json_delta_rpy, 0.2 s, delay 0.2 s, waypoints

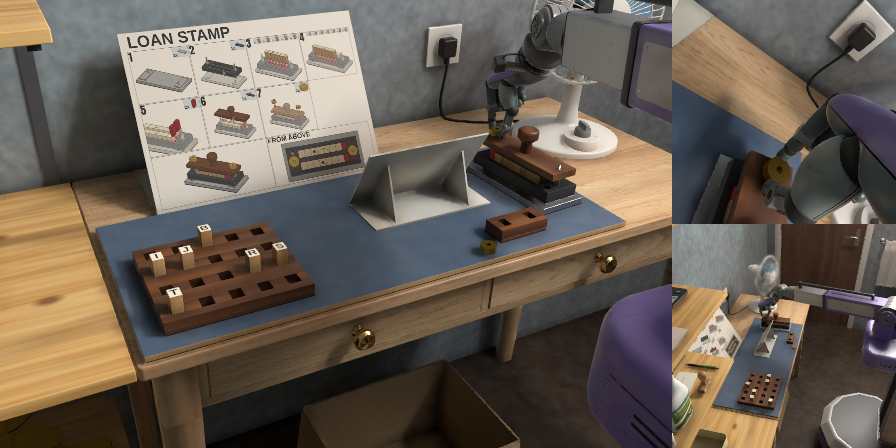R 784 -159 94, -1 1 -100, 100 -9 -1, 4, tips 15 30 121, 15 65 123, 7 32 71, -8 28 65, -17 31 57. Base. Camera -188 558 566, 80 -33 -50, -38 -93 1

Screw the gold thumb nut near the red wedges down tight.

{"arm": {"position": {"x": 0.2, "y": 0.7, "z": -0.2}, "rotation": {"roll": -0.9, "pitch": -0.2, "yaw": -51.5}, "grip": 0.00, "thumb": {"thumb_x": 1.9, "thumb_y": 10.0, "thumb_z": -2.8}, "index": {"index_x": 2.0, "index_y": -12.1, "index_z": -2.0}, "middle": {"middle_x": 0.0, "middle_y": 0.1, "middle_z": -0.6}, "ring": {"ring_x": 0.0, "ring_y": -0.3, "ring_z": -1.8}, "little": {"little_x": 0.4, "little_y": 0.2, "little_z": 0.5}}, "base": {"forward": 0.3, "left": 0.1, "turn_left": 0.0}}
